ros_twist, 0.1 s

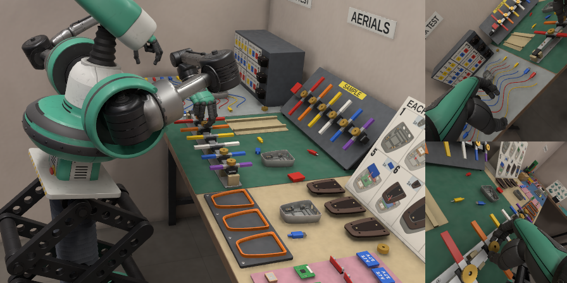R 432 74 74, 0 0 -100, 20 -98 0, 17, tips 15 32 124, 24 63 125, 6 64 125, -10 43 56, -22 42 51. L 399 500 173, 0 1 -100, -90 43 0, 50, tips 15 -14 125, 24 -79 125, 7 -80 125, -10 -40 66, -21 -39 59. Base. Camera -245 -1181 670, 45 79 -42, 88 -48 4

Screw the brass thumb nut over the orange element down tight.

right_twist: {linear: {x: 0.003, y: -0.005, z: 0.012}, angular: {x: -0.02, y: 0.00, z: 0.74}}
right_gripper: {position: 0.004}
right_thumb: {thumb_x: -0.005, thumb_y: -0.056, thumb_z: 0.015}
right_index: {index_x: 0.005, index_y: 0.030, index_z: 0.005}
right_middle: {middle_x: 0.000, middle_y: 0.030, middle_z: 0.010}
right_ring: {ring_x: 0.000, ring_y: 0.000, ring_z: 0.000}
right_little: {little_x: 0.000, little_y: 0.000, little_z: 0.000}
left_twist: {linear: {x: 0.000, y: 0.000, z: 0.000}, angular: {x: 0.00, y: 0.00, z: 0.00}}
left_gripper: {position: 0.050}
left_thumb: {thumb_x: 0.000, thumb_y: 0.000, thumb_z: 0.000}
left_index: {index_x: 0.000, index_y: 0.000, index_z: 0.000}
left_middle: {middle_x: 0.000, middle_y: 0.000, middle_z: 0.000}
left_ring: {ring_x: 0.000, ring_y: 0.000, ring_z: 0.000}
left_little: {little_x: 0.000, little_y: 0.000, little_z: 0.000}
cmd_vel: {linear: {x: 0.000, y: 0.000}, angular: {z: 0.00}}
